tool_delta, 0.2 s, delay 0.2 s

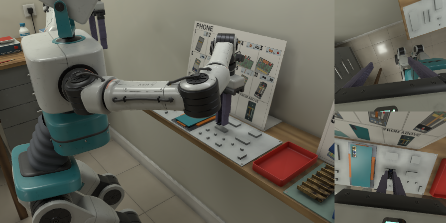R 162 528 913, 0 100 -1, 60 0 -80, 16. L -299 351 1295, 0 100 0, 45 0 -89, 128. Base. Camera 569, -2 47 88, 100 4 0

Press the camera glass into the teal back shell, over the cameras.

R536411499500500500497 L500500500500500500500 B500500500
